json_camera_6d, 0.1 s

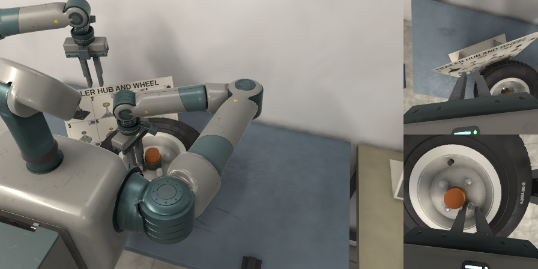R -217 98 1191, -1 70 72, -51 61 -60, 25. L -370 -182 1232, -1 69 72, 100 -4 5, 27. Base. Camera 1086, 1 -69 -72
{"right": {"position": [-0.217, 0.098, 1.191], "rotation": [0.860, 0.368, -0.353, -0.510, 0.614, -0.602], "gripper": 0.025}, "left": {"position": [-0.370, -0.182, 1.232], "rotation": [-0.058, -0.721, 0.691, 0.998, -0.036, 0.046], "gripper": 0.027}, "base": [0.000, 0.000, 0.000]}

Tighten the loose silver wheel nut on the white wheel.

{"right": {"position": [-0.219, 0.101, 1.189], "rotation": [0.999, 0.033, -0.029, -0.044, 0.715, -0.697], "gripper": 0.025}, "left": {"position": [-0.369, -0.181, 1.232], "rotation": [-0.058, -0.720, 0.691, 0.998, -0.035, 0.047], "gripper": 0.027}, "base": [0.000, 0.000, 0.000]}
